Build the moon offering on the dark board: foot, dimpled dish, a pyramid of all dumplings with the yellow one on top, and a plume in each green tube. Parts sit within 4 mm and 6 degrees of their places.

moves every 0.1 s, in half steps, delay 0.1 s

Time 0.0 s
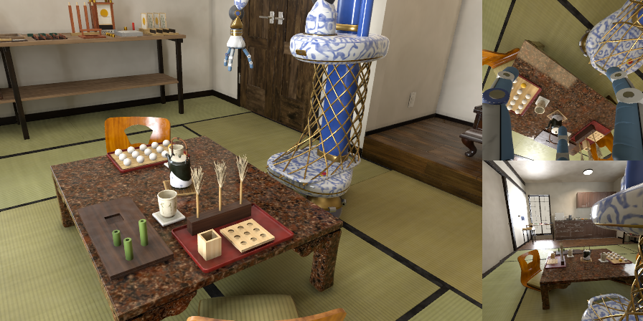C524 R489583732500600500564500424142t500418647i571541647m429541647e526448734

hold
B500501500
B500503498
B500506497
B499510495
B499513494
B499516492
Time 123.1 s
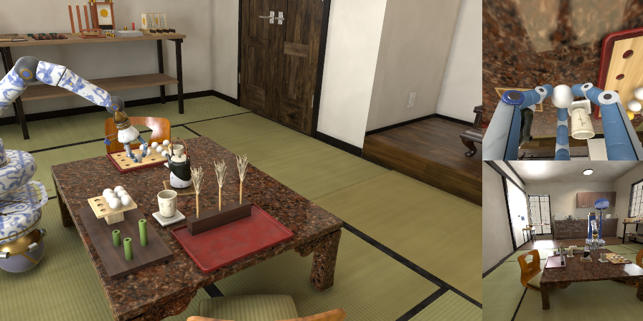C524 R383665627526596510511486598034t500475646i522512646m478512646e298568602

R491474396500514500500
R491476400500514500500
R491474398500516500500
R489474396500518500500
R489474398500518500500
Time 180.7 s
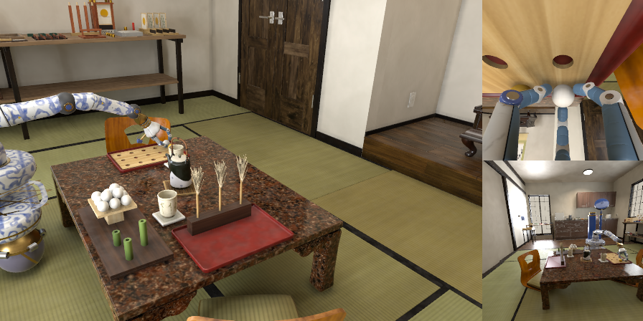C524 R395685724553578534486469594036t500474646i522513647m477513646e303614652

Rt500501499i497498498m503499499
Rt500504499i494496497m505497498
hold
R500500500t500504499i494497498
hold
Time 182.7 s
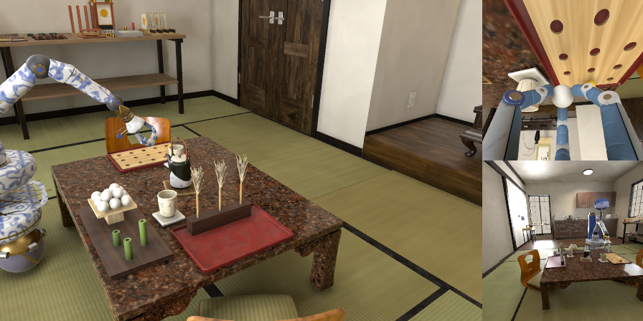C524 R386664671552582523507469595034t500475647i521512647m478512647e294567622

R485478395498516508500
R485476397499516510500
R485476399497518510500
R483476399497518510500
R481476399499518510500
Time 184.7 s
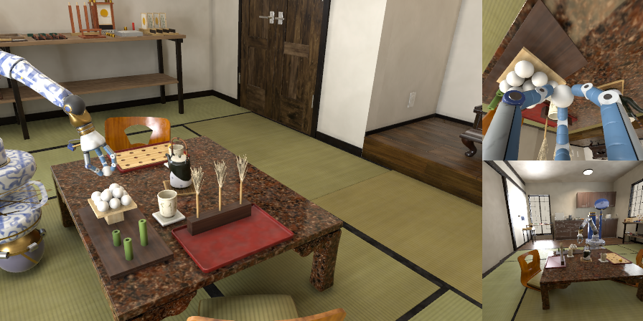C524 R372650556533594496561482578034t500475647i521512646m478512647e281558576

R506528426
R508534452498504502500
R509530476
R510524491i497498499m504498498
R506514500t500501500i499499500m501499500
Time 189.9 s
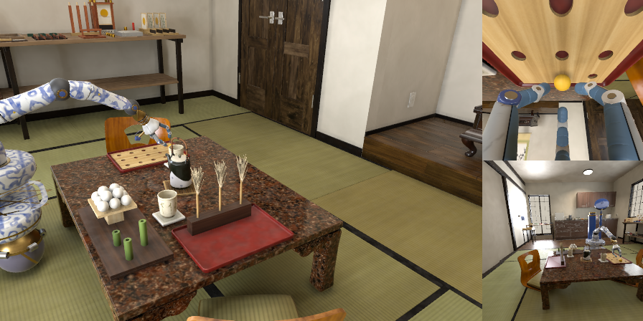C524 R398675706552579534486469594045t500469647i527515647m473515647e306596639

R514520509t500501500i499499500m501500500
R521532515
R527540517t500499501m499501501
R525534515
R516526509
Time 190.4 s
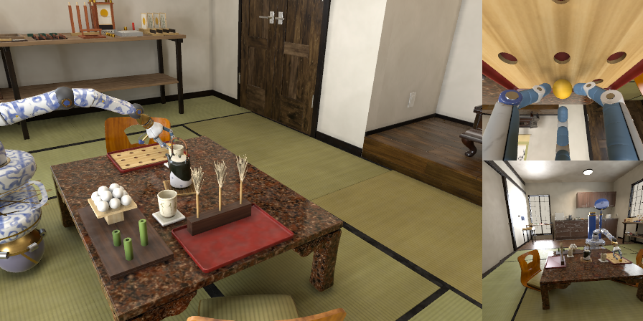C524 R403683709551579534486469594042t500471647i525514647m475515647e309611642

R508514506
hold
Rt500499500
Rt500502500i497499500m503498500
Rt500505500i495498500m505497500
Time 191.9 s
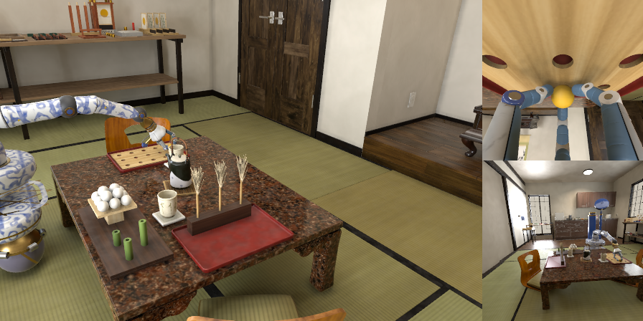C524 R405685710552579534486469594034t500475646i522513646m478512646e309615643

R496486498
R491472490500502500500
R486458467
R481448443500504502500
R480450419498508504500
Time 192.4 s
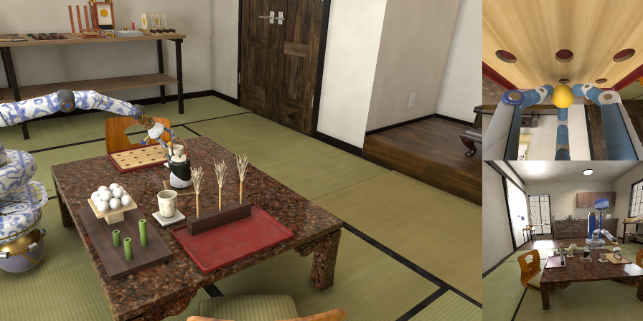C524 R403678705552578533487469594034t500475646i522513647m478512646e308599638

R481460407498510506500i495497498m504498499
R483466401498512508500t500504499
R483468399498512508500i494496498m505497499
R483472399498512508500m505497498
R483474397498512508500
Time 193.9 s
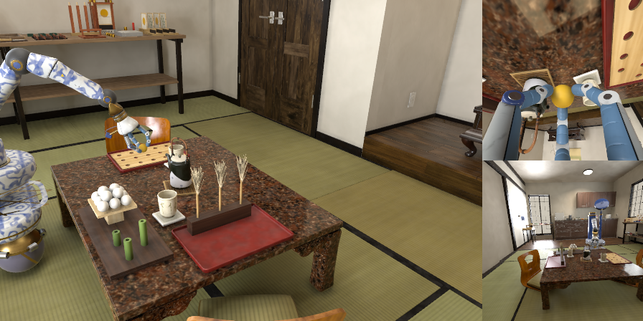C524 R388652624545589509533474591034t500475646i522512647m479512646e289559600

R487474397498516508500
R487476397498516508500t500503499i496498498m503498499
R487480395498514508500
R489484394498512506500
R489488394498512506500
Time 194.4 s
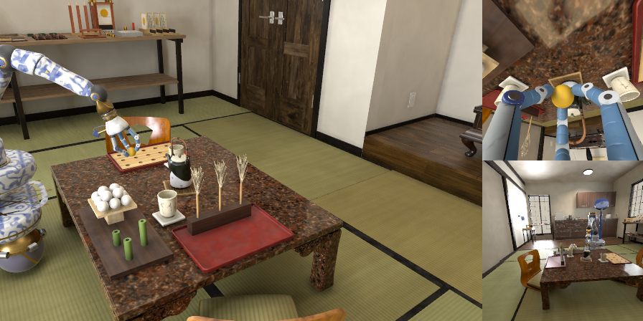C524 R384646595539592503547478585034t500475646i522513646m478512647e285557590

R489490394498512506500
R491494394498512506500
R491498394498512504500
R493500394498510504500
R492502392498510504500
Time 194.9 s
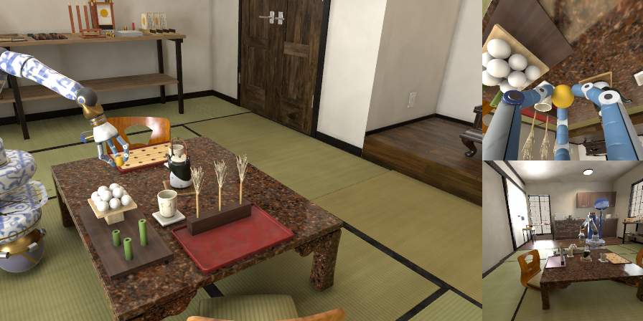C524 R381644569535594498556481580034t500475646i522513646m478512647e284558582

R495510396498512506500
R497516402498510504500
R502524420498508502500
R505528448
R509528476498502500500
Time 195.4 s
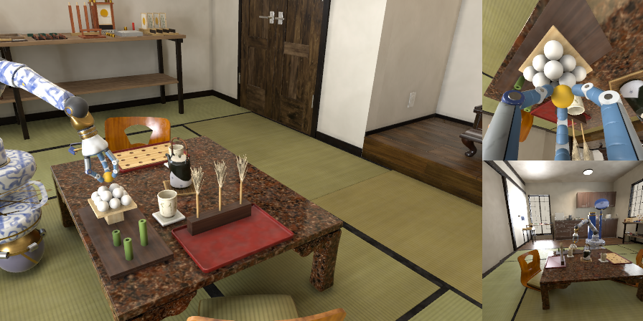C524 R380649541531595494564484575034t500475646i522513646m478512647e288566571

R507524490i498498499m503499499
R504514500t500501500i499499500m501500500
R502506502t500499500i501500500m499500500
Rt500498500i501501500m499500500
R500500500t500498500i502501500m498501500
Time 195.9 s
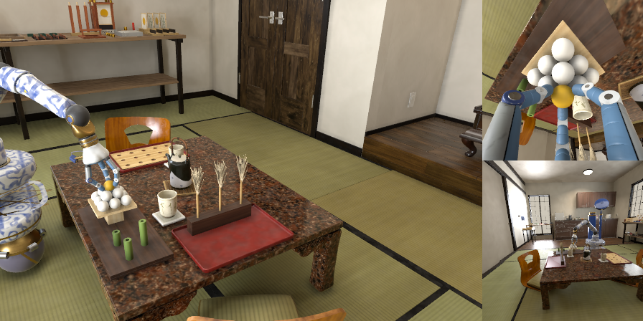C524 R382653539531595494564484575036t500474646i523513647m477513647e290569570

Rt500498500
hold
Ri501501500
R500498500i501501500
R496486500
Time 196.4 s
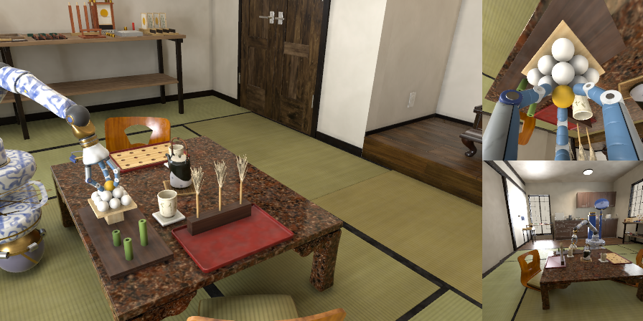C524 R381653539531595494564484575040t500472646i524514646m476514647e290568570

R490472505m499500500
R483458523502500500500m499501500
R478448545506500500500t500499500
R476452569508498500500
R476462587510498499500
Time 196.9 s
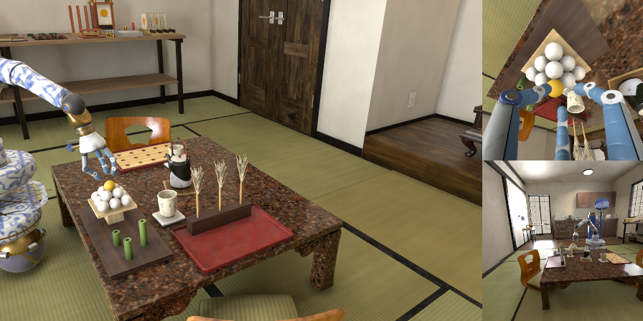C524 R377642548531595497564481575042t500471646i525514646m475514647e283560575

R479474597512498499500
R481484599512498499500
R483494603512498499500
R485502605514498499500
R485508603516498499500e483486515
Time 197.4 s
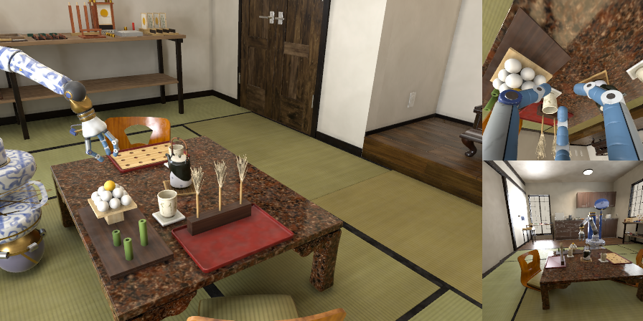C524 R372639576533594507563472573042t500471646i525514646m475515647e276552584

R485508601514498497500
R485506595512498497500
R485504589510498499500
R489502565508498500500
R494500540
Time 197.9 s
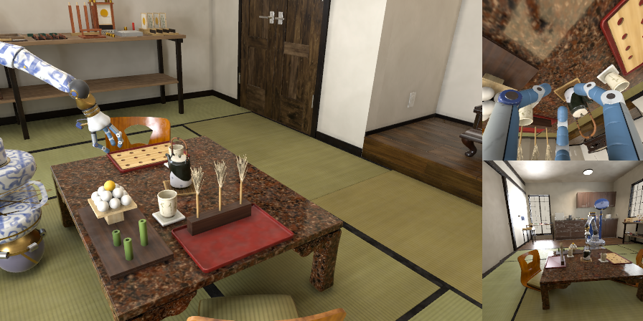C524 R368640599534593516561465571042t500471646i525514646m475515647e273550588

R497500518
R498500504
hold
hold
R500496500
R500486500e500488498
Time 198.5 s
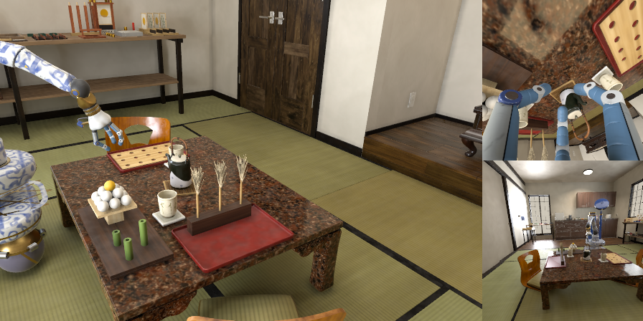C524 R368640603534592518561464571042t500471646i525514646m475515647e272549590

R500470500e502470498
R500458498e502458500
R500448500e498456502
R500450500e498458500
R500456500e500458500
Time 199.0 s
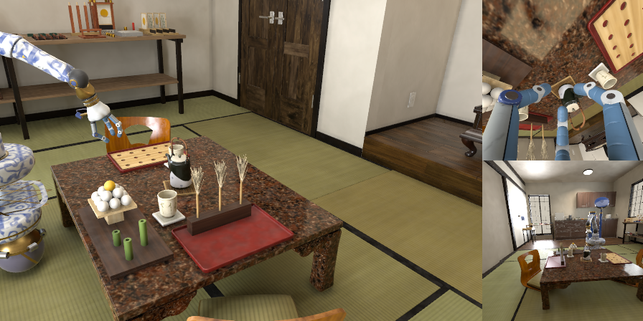C524 R368630603534592518561464571042t500471646i525514646m475515647e272541590

R500458500e500458500
R500458500e500458500
R500460500e502460500
R500458500e502460500
R500460500e500460500
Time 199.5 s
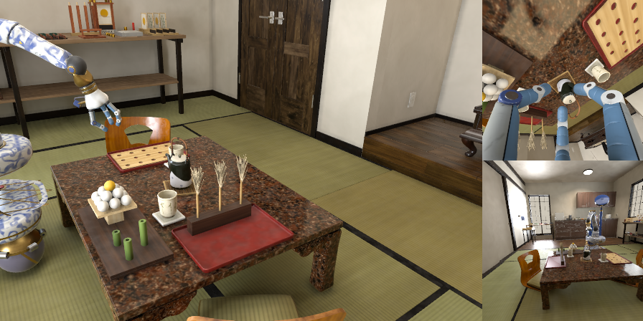C524 R368617603534592518561464571042t500471646i525514646m475515647e272528590

R500464500e502460500
R500474500e506464498
hold
R500498500
hold
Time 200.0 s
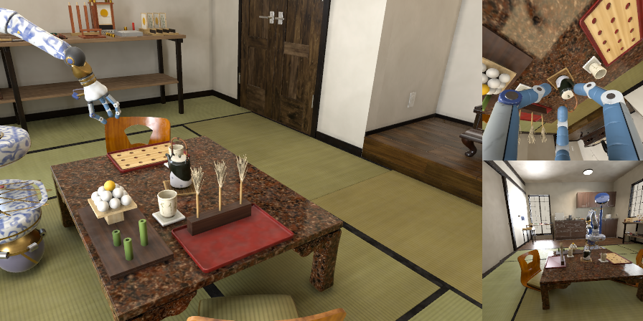C524 R368612603534592518561464571042t500471646i525514646m475515647e273521589

hold
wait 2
B500497500
B500493500
B500488500
B500483500
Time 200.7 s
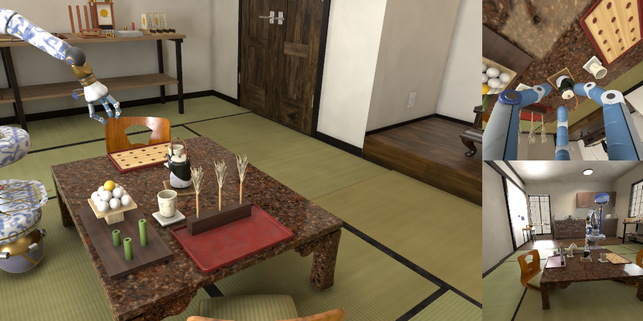C524 R369612601534592518561464571042t500471646i525514646m475515647e274521587

B500478500
B500474500
B500469500
B500464500
B500461500
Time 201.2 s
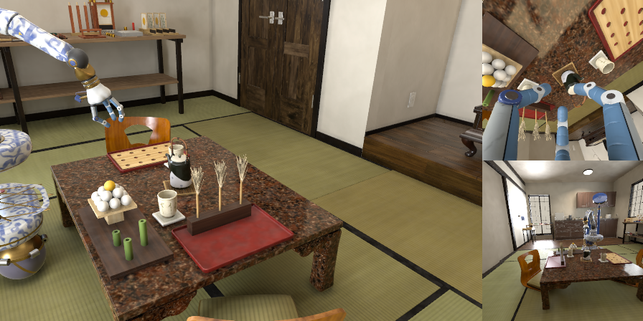C524 R376612589534592518561464571042t500471646i525514646m475515647e282521574

B500457501
B500454501
B500450500
B500446500
B500444500
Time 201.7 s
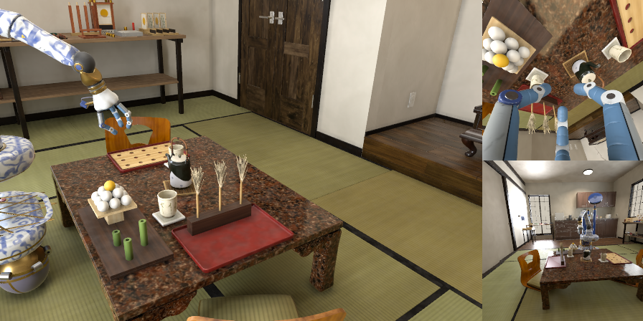C524 R390612568534592518561464571042t500471646i525514646m475515647e296521552

B500441501
B501439501
B501437500
B500437500
B500435500
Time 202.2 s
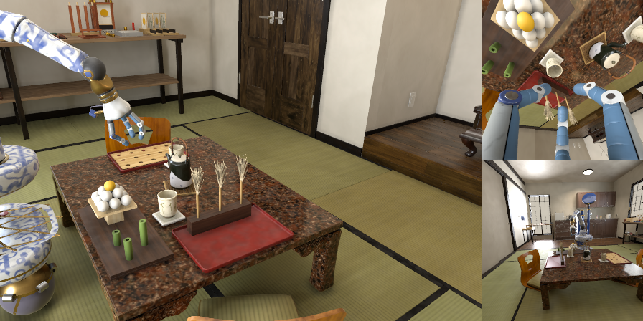C524 R408612541534592518561464571042t500471646i525514646m475515647e315521524

B500436500
B500435501
B500436501
B500435500
B500436500
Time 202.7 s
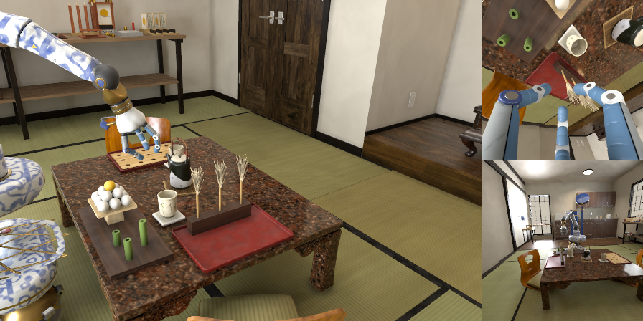C524 R427612512534592518560464571042t500471646i525514646m475515647e334521495

B500438500
B500439501
B500442501
B500444500
B500447500
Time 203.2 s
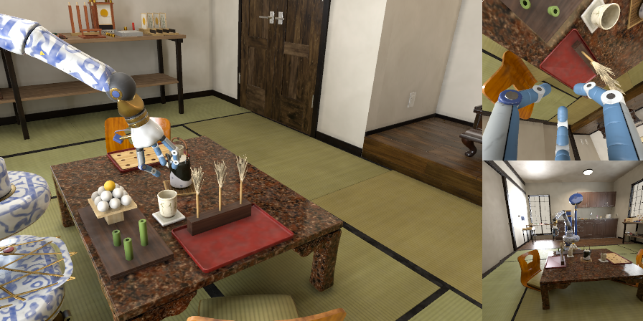C524 R445612484534592518560464571042t500471646i525514646m475515647e351521468

B500451500
B500454500
B500458500
B500462501
B500466501
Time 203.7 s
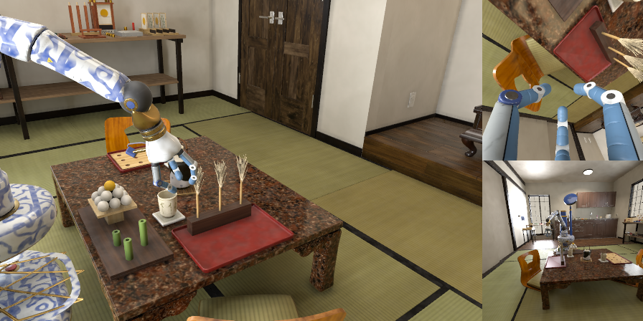C524 R459612463534592518560464571042t500471646i525514646m475515647e365521447

B500469500
B500474500
B500479500
B500484500
B500489500
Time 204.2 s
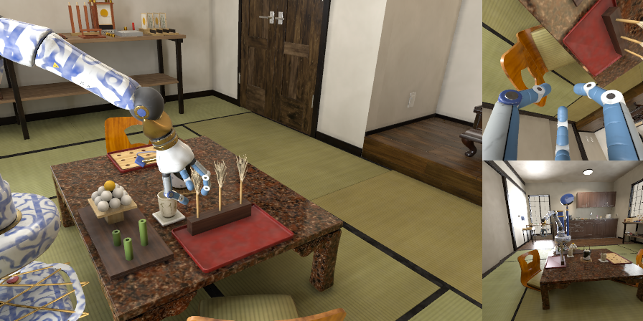C524 R467612451534592518560464571042t500471646i525514646m475515647e372521436

B500494500
hold
hold
hold
R497508510t500505500i496498500m505497500
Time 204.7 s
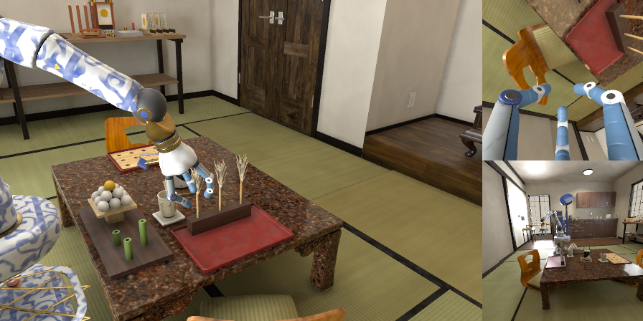C524 R468612449534592518560464571042t500471646i525514646m475515647e373521435

R491518524
R486534547504500500500t500505500i496498500m505497500
R481546565508498498500t500501500i498499500m503499499
R478556577510498497500t500504498i494497498m506496497
R474560583510498499500t500501500i499499500m502499500
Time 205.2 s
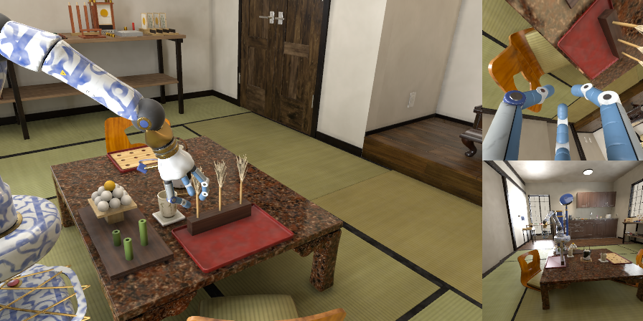C524 R464622463535591522559460570029t500477646i520512646m481511646e375522437

R474560583510500499500t500503499i496497498m505497498
R474562583510500497500t500503500
R474562583510498497500t500499500i500500501m499500500
R474560583510498499500t500498501i502501502m496502502
R474560583510498499500t500498501
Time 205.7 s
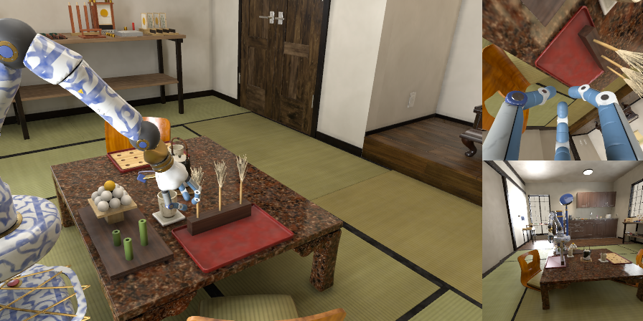C524 R457639486536588530558454567025t500478646i518510646m483509645e383526442

R474562583510498497500
R474562583510498497500
R478558583510498497500
R482556581510500499500
R484550573508500500500
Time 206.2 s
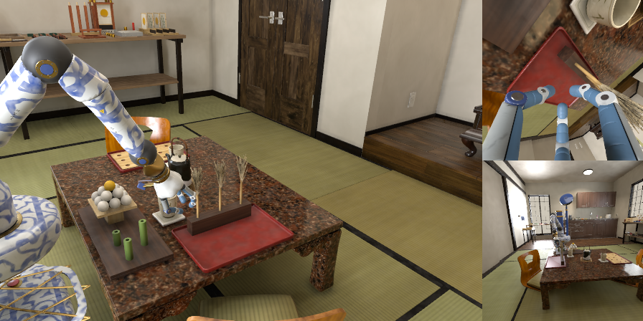C524 R452656509536585538557447563027t500478646i519511647m481511647e395536451

R489536555
R494522536
R499510516
hold
hold
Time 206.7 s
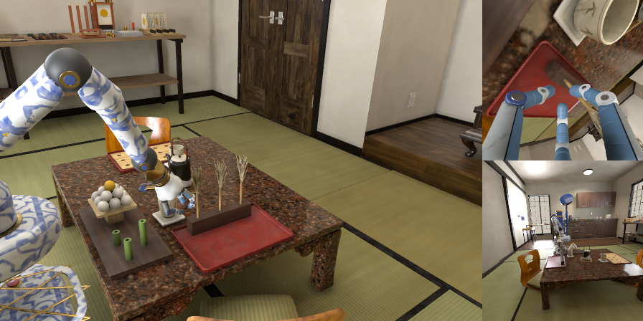C524 R450661517537584540557446562027t500478646i519511647m481511647e399541458

hold
R511506509
R521514519
R530516529
R534512530502500498500
R530508531
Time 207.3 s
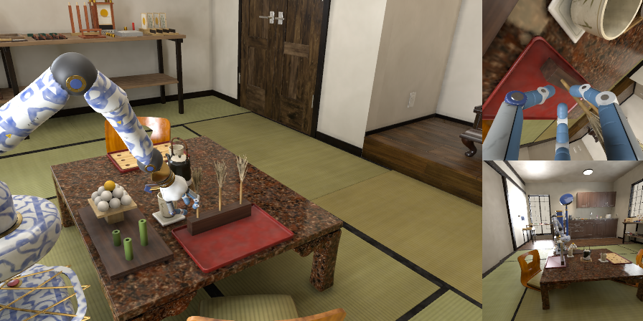C524 R454663521536584540557446562027t500478646i519511647m481511647e401544461

R523502525
R513498513500500500500
hold
hold
R500500500
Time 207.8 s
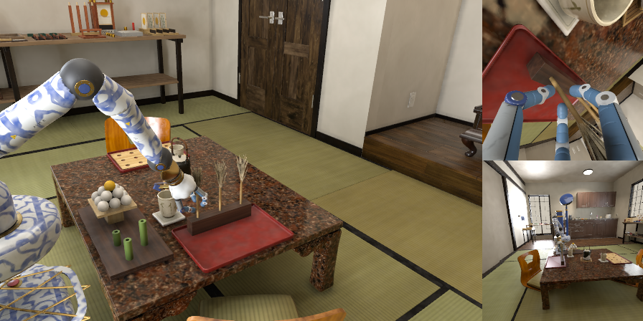C524 R459664526537584541556445562027t500478646i519511647m481511647e403547465

Rt500503500i498499500m502499500
Rt500502499i497498499m503499499
R502500502t500505498i492496497m507496497
Rt500504500i497498500m503498500
R502498502m502499501
Rt500502501i498499501m501499501
Rt500504501i497498501m503498501
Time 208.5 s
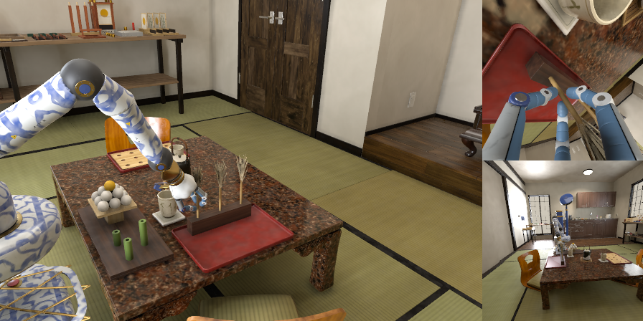C524 R460664527537584541556445562017t500483646i514508646m486508646e403547466

Rt500504500i496498500m504498500
Rt500505500i496498500m504498500
Rt500505500i495497500m505497500
Rt500501499i498499499m502499499
Rt500503497i494497496m506497496
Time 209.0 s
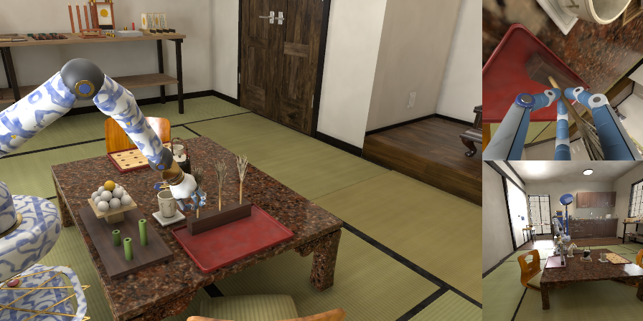C524 R460664527537584541556445562008t500488647i510506648m490506648e403547466

Rt500506496i490495493m510495493
Rt500508496i489494493m511494493
hold
hold
R500486500t500506497
R500468500
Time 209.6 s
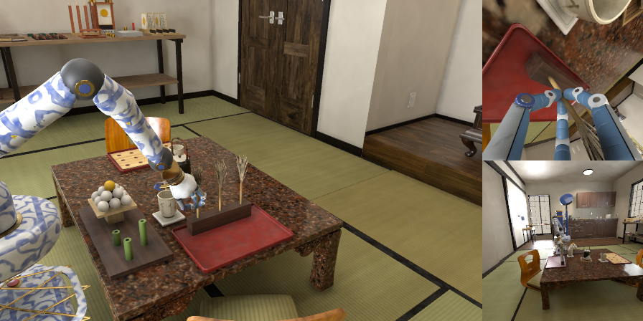C524 R460664527537584541556445562005t500489645i509505646m490505646e402547466

R500448500
R500434498
R494428496498498500500
R482430493500494500500
R455434480500486500500
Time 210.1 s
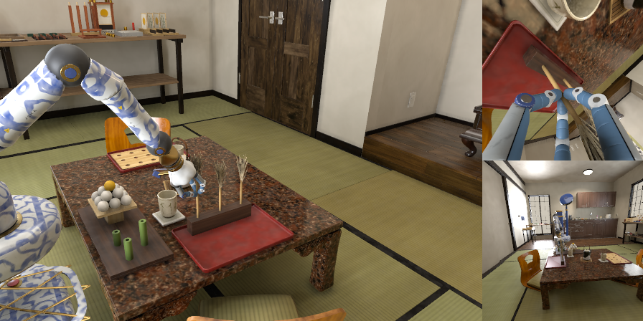C524 R459648526537584541555445563005t500489645i509505646m490505646e393535463

R430442468500478500500
R414452462500470500500
R410464461500466502500
R412474460500464502500
R418478464500462502500
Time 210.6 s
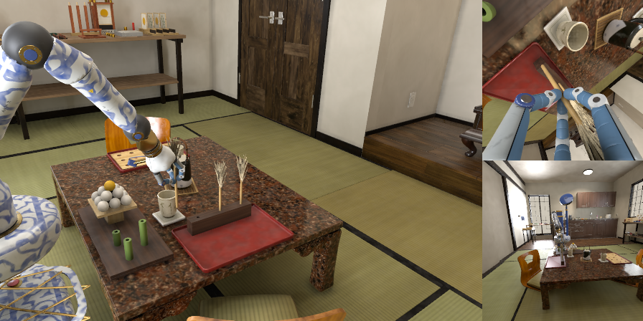C524 R438635517526584548539445574005t500489645i509505646m490505646e381525443

R434484471500460502500
R447490477502460502500e493506444
R455494478502460502500e497510450
R455496480502460500500
R451500477500462500500
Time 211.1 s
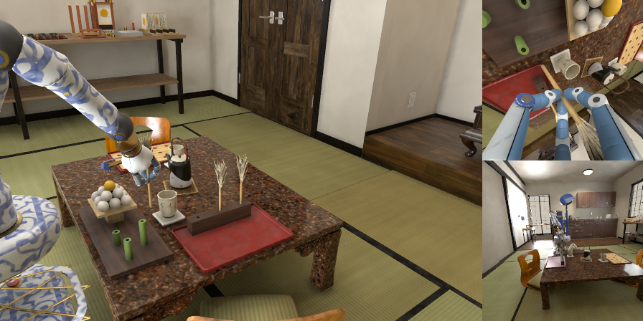C524 R421632510508584554510445583005t500489645i509505646m490505646e378526428

R440504471500462502500
R428514466500462502500
R422524464500462500500
R428536468500468500500
R441546473500476502500
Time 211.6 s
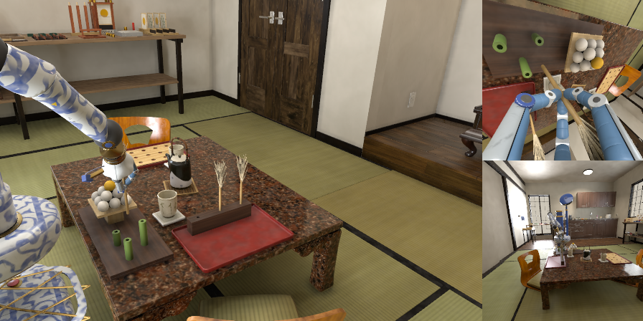C524 R402636502489584553481445582005t500489645i509505646m490505646e377529418

R463544484500486502500
R488534495
R498520498
hold
hold
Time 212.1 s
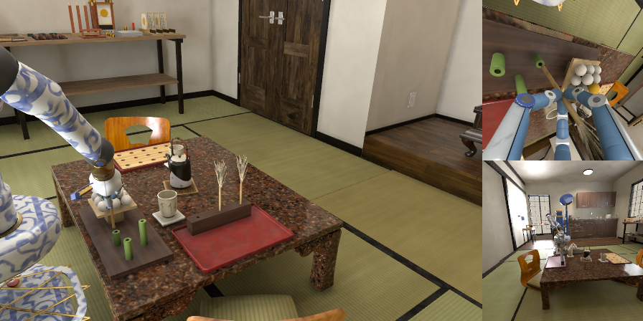C524 R396645499484583553475445579005t500489645i509505646m490505646e382533416

hold
R502510502t500505498i489495494m511495494
R504518502
R506516504
R504512506
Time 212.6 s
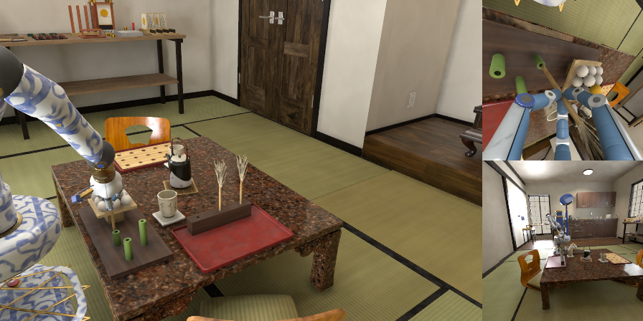C524 R396648499484584552475445580005t500489646i509505646m491505646e385535417

R502508506
R500508504
R500506504
R502506504
R502508502
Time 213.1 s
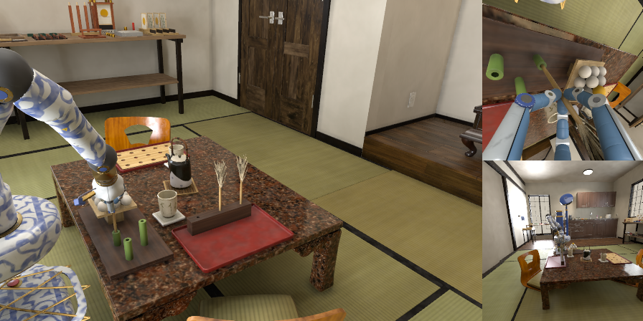C524 R397650500484584552475445580005t500489646i509505646m491505646e387536418

R500510500
R498508498
hold
hold
hold
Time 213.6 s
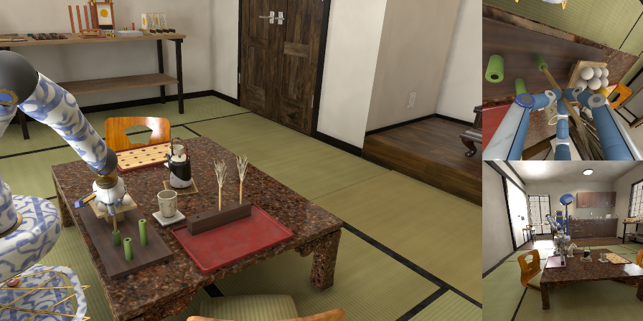C524 R397652500484584552475445580005t500489646i509505646m491505646e389537418

R500502498498500500500t500503499i491497495m508497496
R500508496t500502500i493498497m507498497
R500518496t500501500i494498497m505499498
R500526498t500500499i495498498m504499498
R498526500t500499500i496499498
R498524500i497499498m503499498
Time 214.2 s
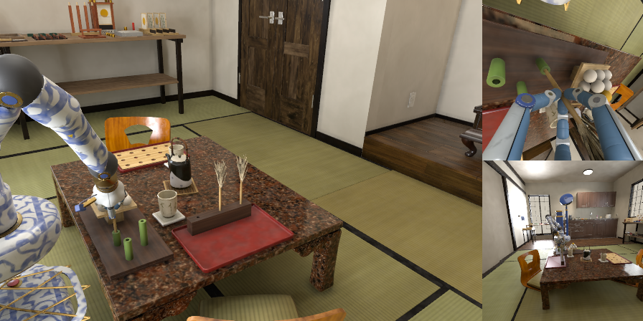C524 R397655499484584552475446580007t500489646i510506646m490506646e391539419

R500520500m503499499
R502514500i498499499m502499499
hold
hold
hold
